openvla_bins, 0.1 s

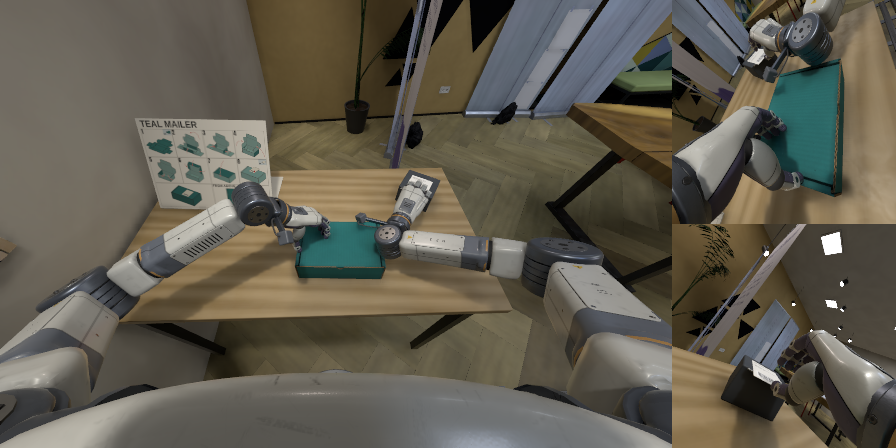R 240 -95 726, 42 -22 88, 30 -88 -37, 25, tips 15 27 124, 21 67 125, 4 67 125, -13 68 122, -27 70 109. L -67 48 635, 5 66 75, -82 45 -35, 70, tips 16 -4 124, 21 -89 125, 4 -90 125, -13 -90 122, -28 -91 108. Base. Head 0 52. Camera 1399, 0 -62 -79

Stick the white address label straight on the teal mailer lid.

129 130 129 116 124 131 67 128 128 128 128 128 128 128 128 128 128 128 128 128 128 128 128 128 128 128 128 128 193 128 128 128 128 128 128 128 128 128 128 128 128 128 128 128 128 128 128 128 128
